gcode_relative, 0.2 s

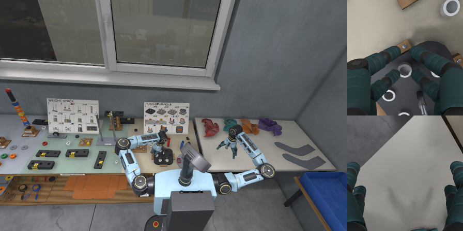R 378 -382 207, -1 0 -100, 65 76 -1, 112, tips 19 -66 131, 19 66 131, -19 66 131, -19 -66 131. L 487 150 49, 13 21 -97, 86 -50 0, 10, tips 19 13 131, 19 -13 131, -19 -15 131, -19 17 132. Base. Camera -457 186 1236, 76 -12 -64, -7 -99 10

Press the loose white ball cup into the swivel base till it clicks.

T2 G91 G1 X0.0 Y0.1 Z-2.2 A0.0 B0.0 C0.0 S3.3
T2 M100 (thumb) 0.0 -3.7 -1.5
T2 M100 (index) 0.0 4.9 -2.0
T2 M100 (middle) 0.0 4.7 -1.9
T2 M100 (ring) 0.0 -2.6 -2.0
